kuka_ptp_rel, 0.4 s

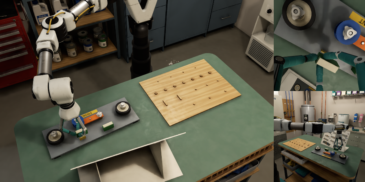R joints 86 65 -89 48 -90 86 71, 565 -614 87, -1 0 -100, -4 100 0, 16, tips 0 -11 199, 14 9 199, -13 8 199. Torso joints 398. Base. Camera 1289 -651 1066, -62 29 -73, 45 89 -2

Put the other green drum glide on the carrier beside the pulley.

PTP_REL {A1 -1.01, A2 0.14, A3 -0.01, A4 -0.01, A5 0.40, A6 -0.87, A7 0.34}
GRIP(0.4)
